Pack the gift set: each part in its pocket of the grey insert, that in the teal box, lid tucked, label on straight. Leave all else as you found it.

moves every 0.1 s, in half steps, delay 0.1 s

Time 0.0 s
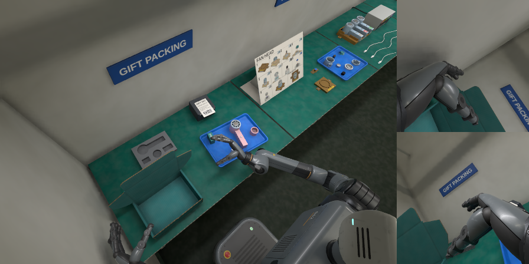C561 R525726349402507481480457588096t517487622i529606624m506607625r482607621e662740319 L452688264502501600599486499096t517513622i529394624m506393625r482393621e531711150

hold
L510504508501502501500
L524510521504506504500
L539516534510510508500
L553522546512514510500e512538519
L561524552511516512500
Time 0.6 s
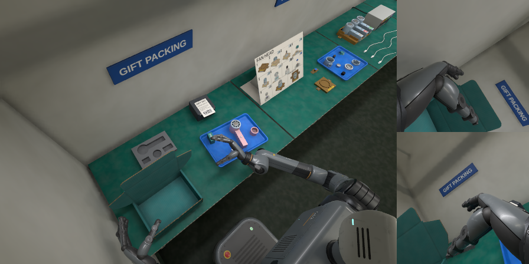C561 R525726349402507481480457588096t517487622i529606624m506607625r482607621e662740319 L459690270507497600599491493096t517513622i529394623m506393625r482393621e532717152

L567528556512518513500
L568528557514518512500
L568528557514518512500
L565528554512518513500
L560526551511518512500
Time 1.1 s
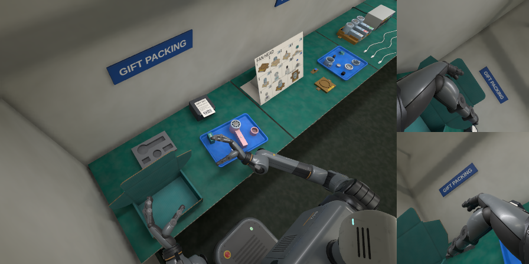C561 R525726349402507481480457588096t517487622i529606624m506607625r482607621e662740319 L476696284522487597598503478096t517513622i529394623m506393625r482393621e537730162

L550520543509516510500
L537516531507510507500
L522512518504506504500
L510504508
hold
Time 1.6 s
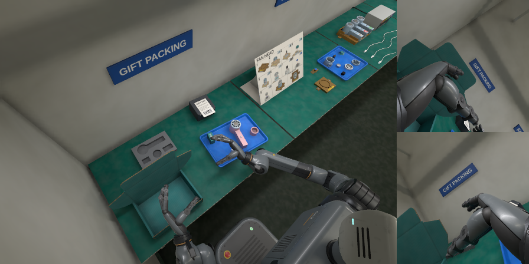C561 R525726349402507481480457588096t517487622i529606624m506607625r482607621e662740319 L488702294534482592594514468096t517513622i529394623m506393625r482393621e538736168

hold
L499500499
R500498500 L499498499
R500490500e500492500 L500492500e499492499
R500482500e500482500 L500482500e500482500
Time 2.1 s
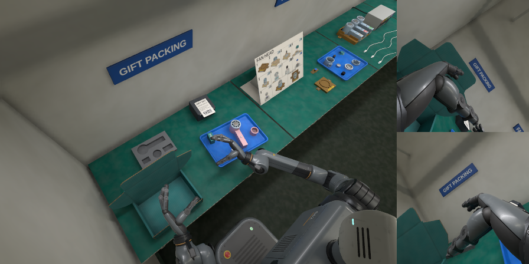C561 R525725349402507481480457588096t517487622i529606624m506607625r482607621e662740319 L488701294534482592594514468096t517513622i529394623m506393625r482393621e538736168

R500474500e500472500 L500474500e500472500
R500468500e500464500 L500466500e500464500
R501460499e500458500 L500460500e500458500
R501452499e501458499 L500452500e499456499
R500444500e499460496 L501446499e496458501
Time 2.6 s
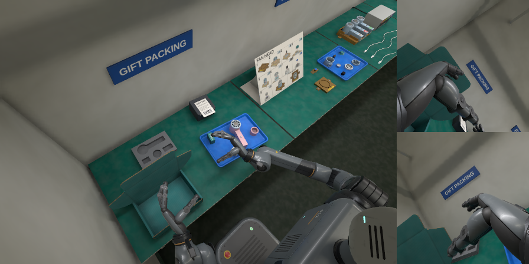C561 R525716349402507481480457588096t517487622i529606624m506607625r482607621e662732319 L488692294534482592594514468096t517513622i529394623m506393625r482393621e538728168

R500452500e499460499 L501452499e497458500
R500460500e500460500 L500460500e500460500
R500462500e500460500 L500460500e500460500
R500458500e500460500 L500458500e500460500
R500460500e500460500 L500462500e501460501
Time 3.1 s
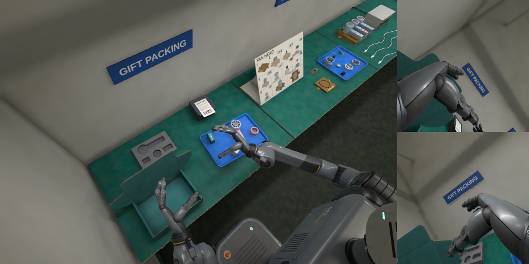C561 R525704349402507481480457588096t517487622i529606623m506607625r482607621e661721318 L488679294534482592594514468096t517513622i529394623m506393625r482393621e537716168

R500460500e500460500 L500460500e501460501
R500462500e500458500 L500460500e501460499
R500458500e500458500 L500458500e500458500
R500460500e501458501 L500460500e500458500
R500458500e500458500 L500458500e500460500
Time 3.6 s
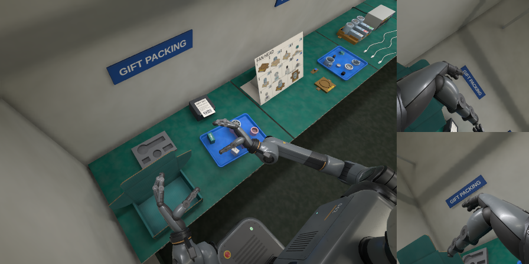C561 R525692349402507481480457588096t517487622i529606623m506607625r482607621e661710318 L488668294534482592594514468096t517513622i529394623m506393625r482393621e537705168

R500460500e500458500 L500460500e500460500
R500458500e500458500 L500458500e500460500
R500460500e500458500 L500460500e501460499
R500458500e500458500 L500460500e500460500
R500458500e500460500 L500460500e500460500
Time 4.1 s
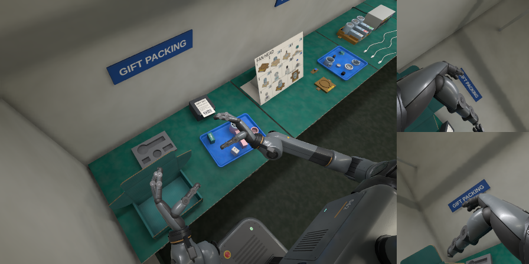C561 R525681349402507481480457588096t517487622i529606623m506607625r482607621e661698318 L488657294534482592594514468096t517513622i529394623m506393625r482393621e537694168

R500458500e500460500 L500458500e500460500
R500460500e501460499 L500458500e500460500
R501462499e500458500 L501462499e501460499
R501460499e500460500 L501460499e500460500
R500460500e500460500 L500460500e500460500
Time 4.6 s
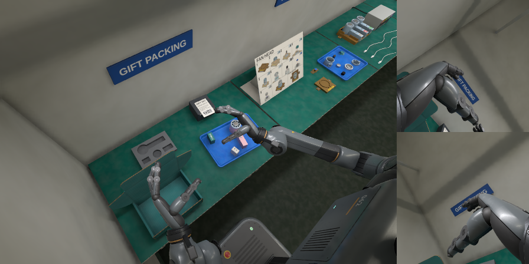C561 R525671349402507481480457588096t517487622i529606623m506607625r482607621e661687318 L488647294534482592594514468096t517513622i529394623m506393625r482393621e537683168

R500460500e500460500 L500460500e500460500
R500462500e500460500 L500462500e501460501
R500462500e500458500 L500462500e501460501
R500466500e500456503 L501464501e503458500
R500472500e501458504 L501472501e504462499
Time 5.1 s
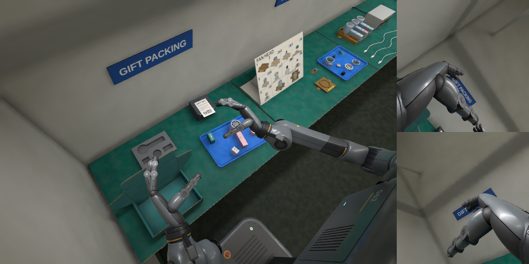C561 R525659349402507481480457588096t517487622i529606623m506607625r482607621e661676318 L488635294534482592594514468096t517513622i529394623m506393625r482393621e537671168

R500482500e501472504 L500482500e503474500
R500490500e500488500 L500490500e500488500
hold
hold
hold
hold
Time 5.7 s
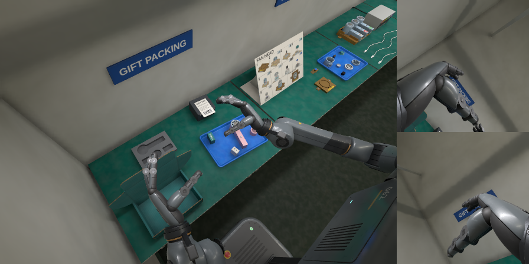C561 R525656349402507481480457588096t517487622i529606623m506607625r482607621e662670319 L488632294534482592594514468096t517513622i529394623m506393625r482393621e538666168

B503500498
B510500491
B521500481
B533499471
R495504513 B543499463
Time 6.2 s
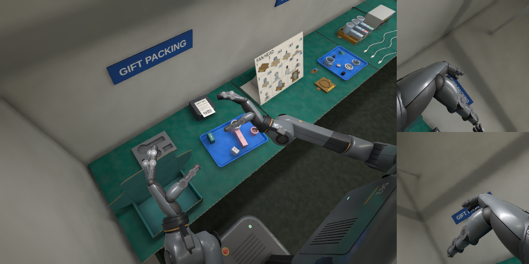C561 R526655355401506485483457589096t517487622i529606624m506607625r482607621e661670320 L487631301538482591592514465096t517513622i529394623m506393625r482393621e533666173

L494504514 B551498457
B557497452
B562497448
B565497448
B565497448
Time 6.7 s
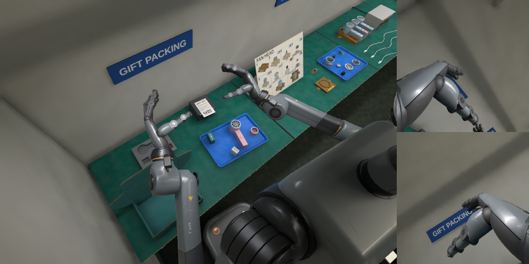C561 R530655393400507502499457590096t517487622i529606623m506607625r482607621e657669333 L482631347553482583585514449096t517513622i529394623m506393625r482393621e506666209

B564497447
B560497450
L504498499 B555497455
B547498462
B538499471
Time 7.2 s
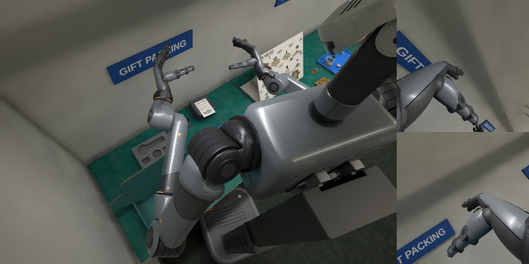C561 R541656432403507521517458589096t517487622i529606623m506607625r482607621e655669348 L486632396568482571573514433096t517513622i529394623m506393625r482393621e483666256

B528499478
L499496490 B517499486
R499496493 B507499494
R500496492
hold
